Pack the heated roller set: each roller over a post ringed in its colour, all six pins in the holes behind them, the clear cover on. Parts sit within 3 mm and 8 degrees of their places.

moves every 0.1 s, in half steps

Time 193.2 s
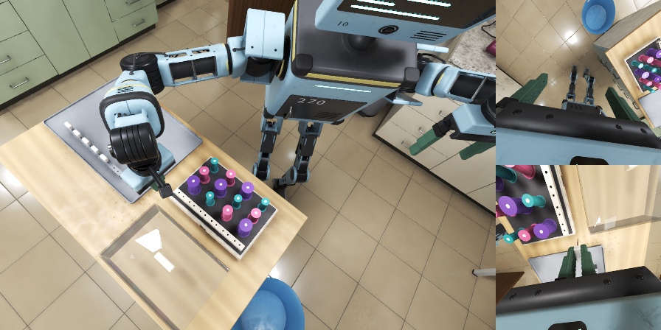C562 R465665316502600503437504422011e448637385 L622608320500600500400500501110e685590345

R598500444e531502424
R598502444502500496500e535490425
R598500444502500496500e537480428
R598500444e543476428
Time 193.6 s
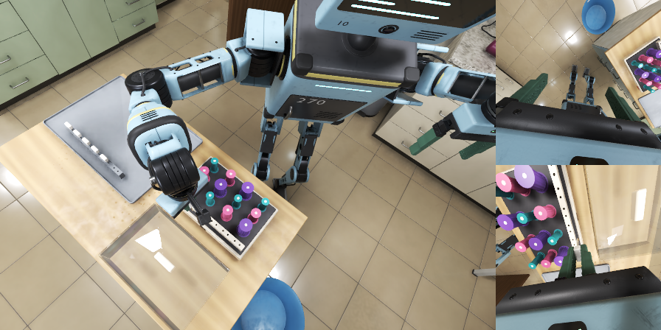C562 R488666302504600505437506422011e456635368 L622608320500600500400500501110e685589345

R596500445501500499500e549480429
R595498444e554478429
R595504444501500499500e560480432
R598506444e567488434
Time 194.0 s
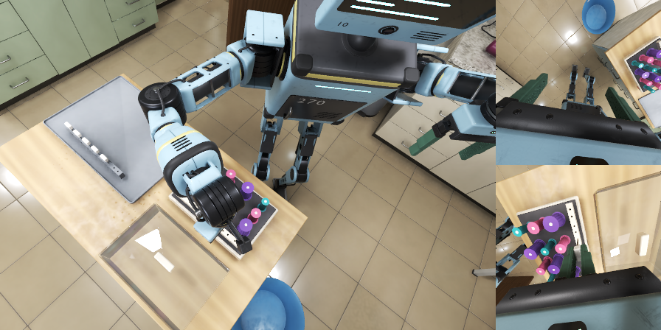C562 R509666289504600506437508423011e468631352 L622608320500600500400500501110e685590345

R582522453e558502448
R551556470e534522472
R523566484
R507554496
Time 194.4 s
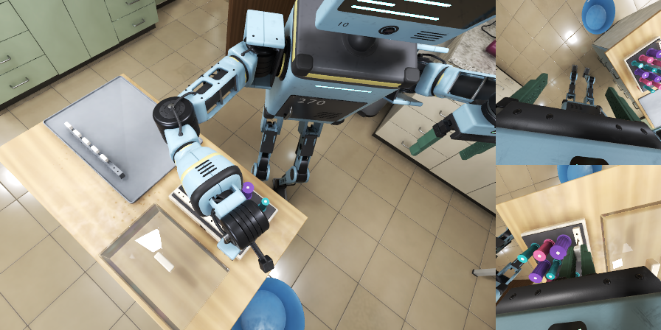C562 R519677283504600506437507423011e477633344 L622608320500600500400500501110e685590345

R501534501
R499516501
hold
R500500500
hold
R501502501
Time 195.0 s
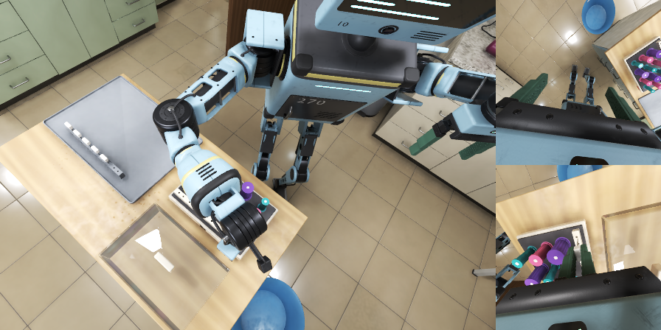C562 R519680284504600506437507423011e476636345 L622608320500600500400500501110e685590345

R504506502
R504508502
R503510500
R500510500
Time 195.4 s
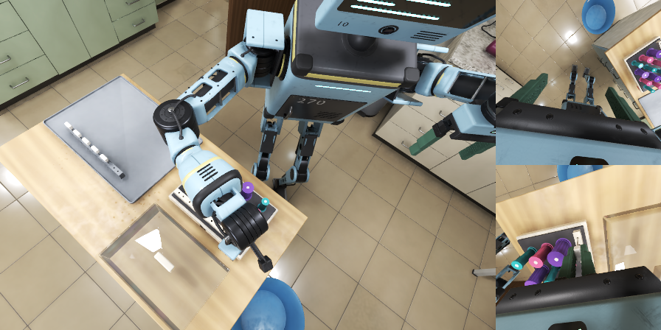C562 R520681284504600506437507423011e477636345 L622608320500600500400500501110e685590345

R500510500
R500510500
R500510500
R500510500
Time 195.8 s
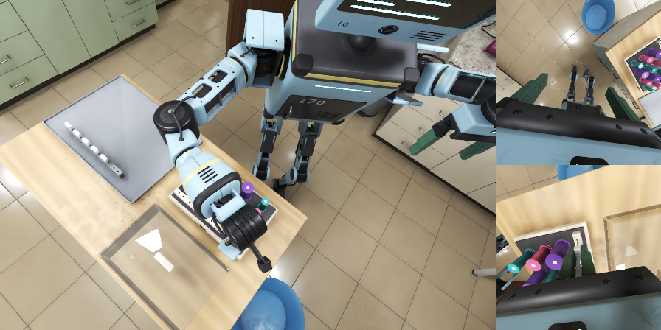C562 R520683284504600506437507423011e477637345 L622608320500600500400500501110e685590345

R500510500
R499510499
R499510499
R499508499
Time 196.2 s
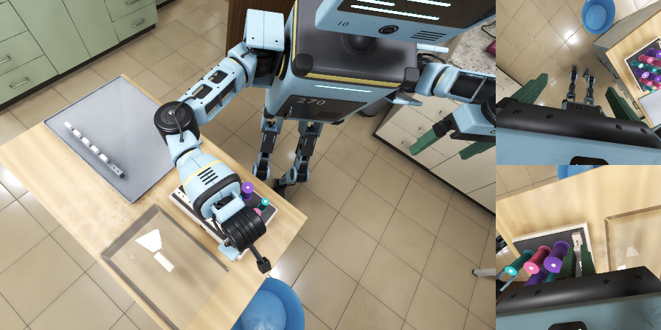C562 R520686284505600506437508422011e477638345 L622608320500600500400500501110e685590345

hold
hold
hold
R499502499499500501513
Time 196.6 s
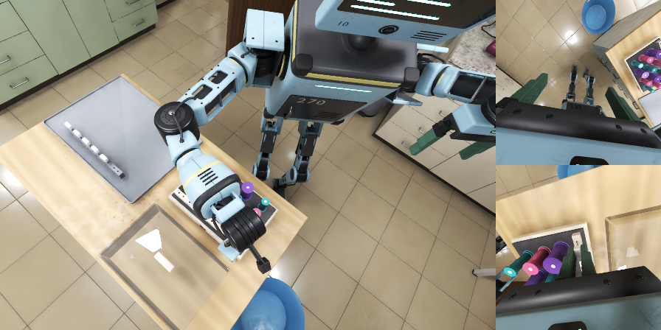C562 R520686284505600506437508422012e477639345 L622608320500600500400500501110e685590345

hold
hold
hold
R500486500
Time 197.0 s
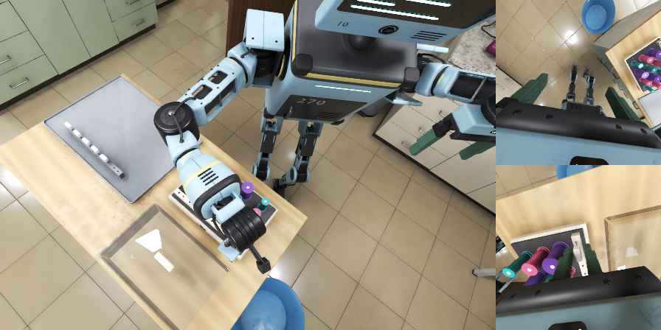C562 R520686284504600506437507422024e476639345 L622608320500600500400500501110e685590345

R499460501
R487442509
R459438524
R433452539e448476544
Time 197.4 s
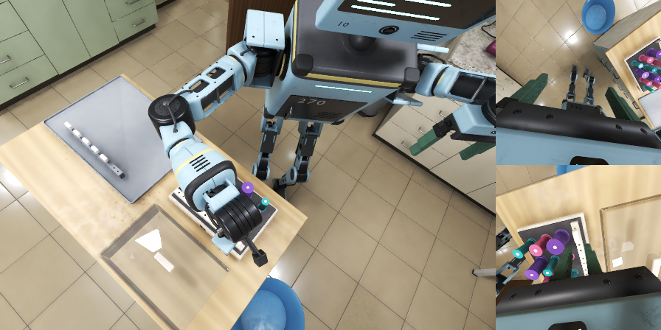C562 R514674287504600505437507422024e473635347 L622608320500600500400500501110e685590345

R414474551e436484561
R405492556500500500500
R405498556499500501500
R405500556499500501504
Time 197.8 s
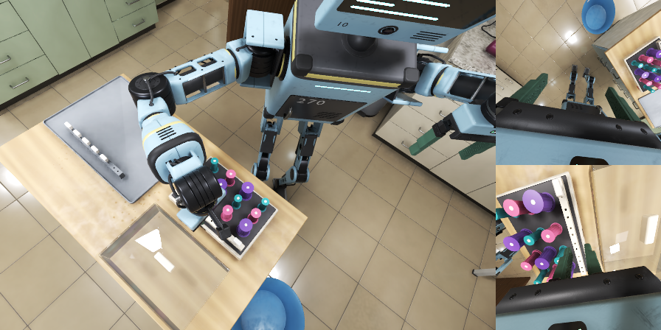C562 R494672299504600504437505422024e460633362 L622608320500600500400500501110e685590345

R405500556499500501500
R404502558
R405500556499500501500
R405500556499500501504
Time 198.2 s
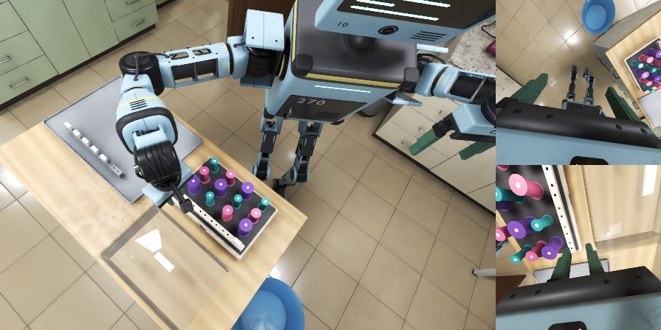C562 R473672312503600503437504422032e450633380 L622608320500600500400500501110e685590345

R405500556500500503500
R404500555
R402500556499500501500
R405500556499500501504
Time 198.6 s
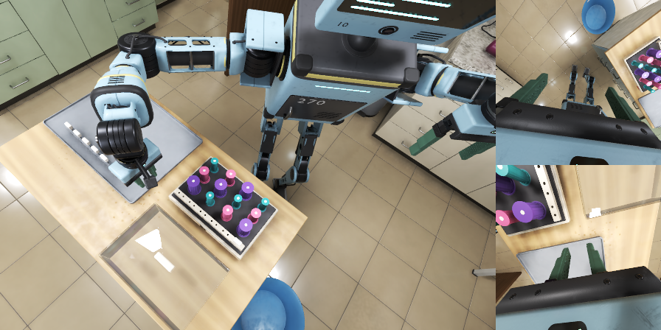C562 R455672323502600502437503422032e445631397 L622608320500600500400500501110e685590345

R405500556
R404502558499500501500
R404502558497500503500
R405506556
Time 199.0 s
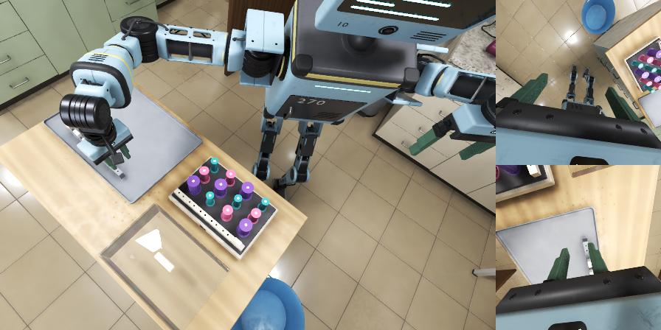C562 R431673337501600500437501422036e444629410 L622608320500600500400500501110e685590345

R407516555e499498541
R413534550500500503500e501502531
R429554540e502502526
R450564529
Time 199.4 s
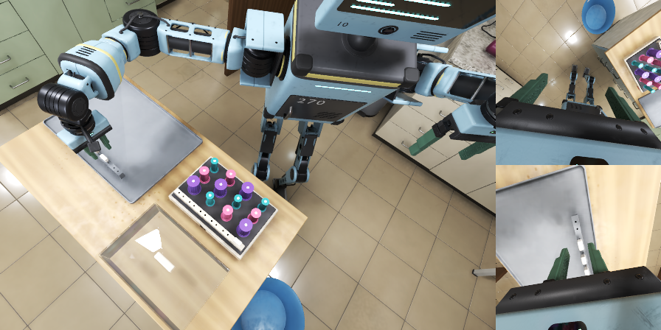C562 R414682347500600500437500422036e444629417 L622608320500600500400500501110e685590345

R475558514
R493544504
R500520500
R500504500
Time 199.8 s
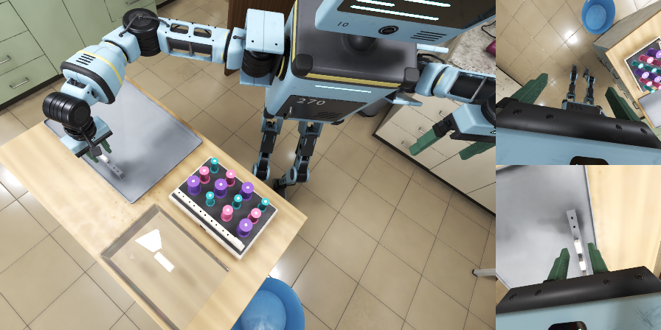C562 R413689348500600500437500422036e444629418 L622608320500600500400500501110e685590345

hold
R500500500
R500506500500500500496
R501520499
R501530499500500500490
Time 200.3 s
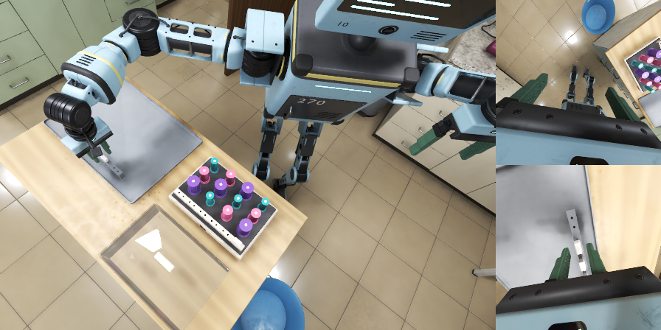C562 R413690348500600500437500422032e444629418 L622608320500600500400500501110e685590345

R500530500
R501522501
hold
R500502500
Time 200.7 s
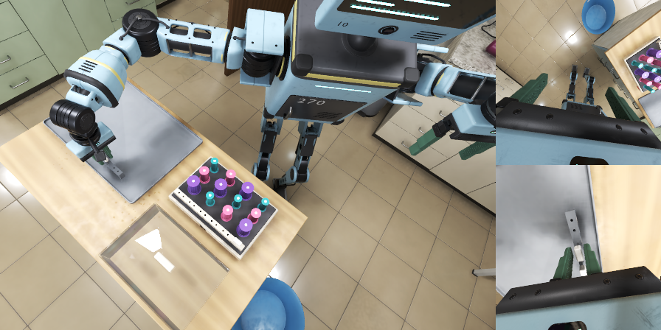C562 R413695348500600500437500422022e444629417 L622608320500600500400500501110e685590345

hold
R500500500500500500478
hold
hold
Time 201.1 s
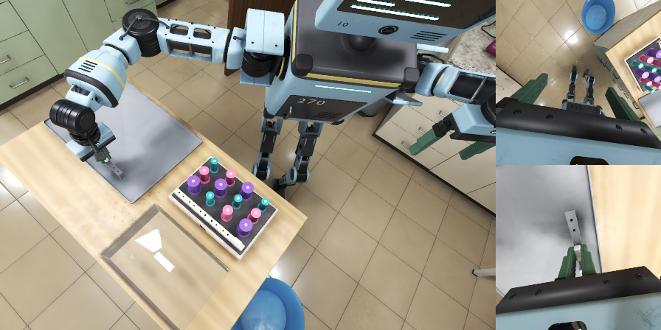C562 R413695348500600500437500422011e444629417 L622608320500600500400500501110e685590345

hold
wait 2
R500492500
R500478500
R500460500
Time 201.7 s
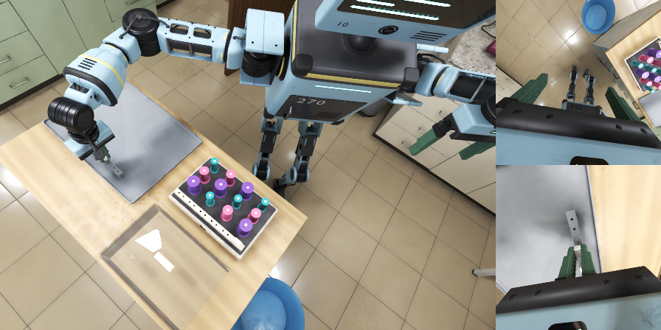C562 R413692348500600500437500422011e444629418 L622608320500600500400500501110e685590345

R500442500
R503424497
R509408495
R528408486
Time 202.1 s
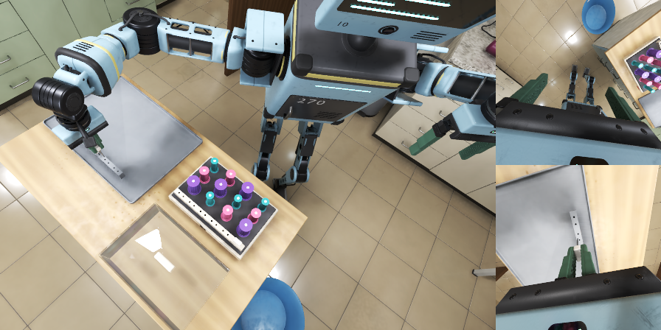C562 R414675347500600500437500422011e444628418 L622608320500600500400500501110e685590345

R555426469
R579452453501500499500
R593476445503500497500
R598490444
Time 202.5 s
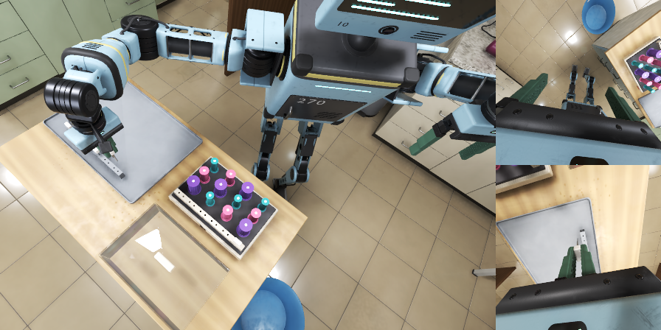C562 R432666337500600501437501422011e444629411 L622608320500600500400500501110e685590345

R598498444503500497500
R598500444
R599502442500500497500
R598500444500500497500e507502437
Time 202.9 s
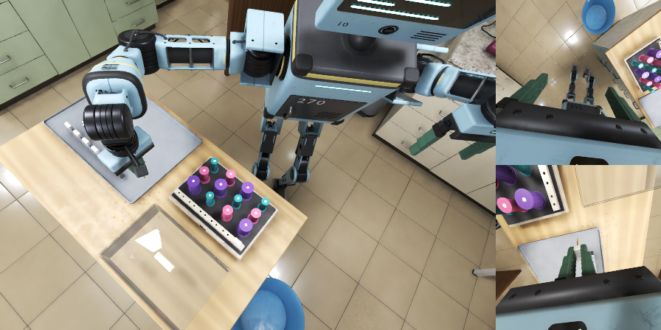C562 R453666325502600502437503422011e445631399 L622608320500600500400500501110e685590345

R598500444503500497500
R598498444
R598502444503500497500
R598500444
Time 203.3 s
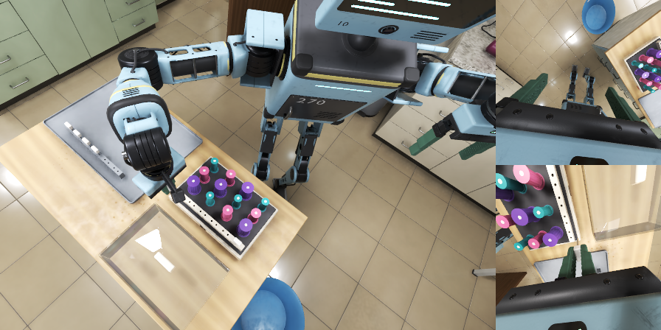C562 R471665314503600504437505422011e449631382 L622608320500600500400500501110e685590345

R598500444500500497500
R598500444500500497500e541496420
R598500444501500499500
R598500444501500499500
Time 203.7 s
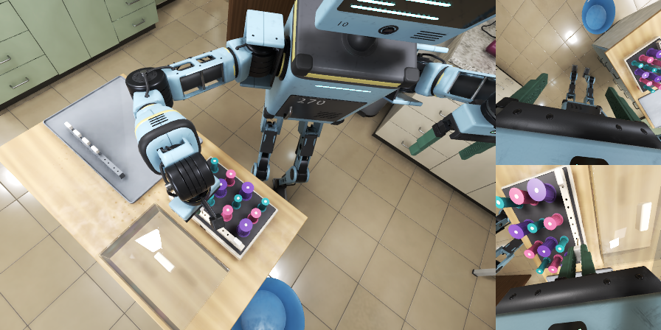C562 R495666300504600505437507423011e458631365 L622608320500600500400500501110e685590345

R596506445
R582524453
R554554467
R526568484
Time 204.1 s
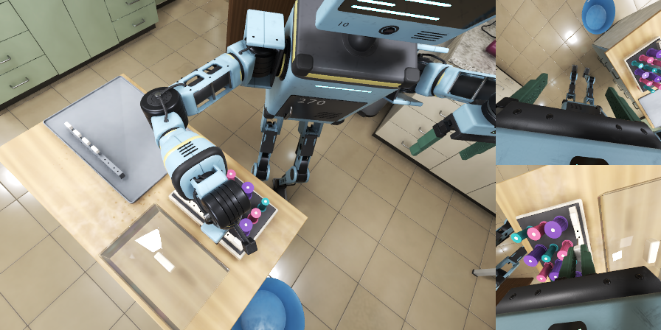C562 R510671291504600506437507422011e468634352 L622608320500600500400500501110e685590345

R507560496e500516500
R500538500e497506503
Re499504501
hold
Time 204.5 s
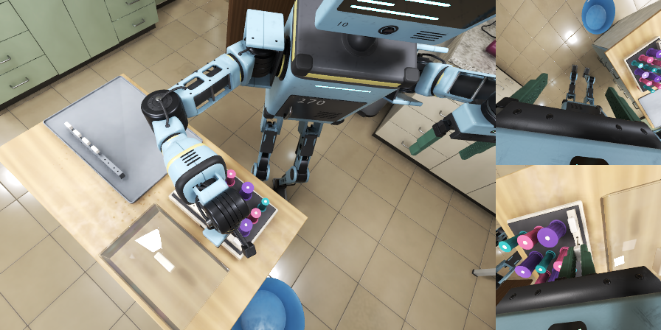C562 R511680291504600505437507422011e468637352 L622608320500600500400500501110e685590345

R500500500
hold
R500502500
R501504501
R500506503
R499508501
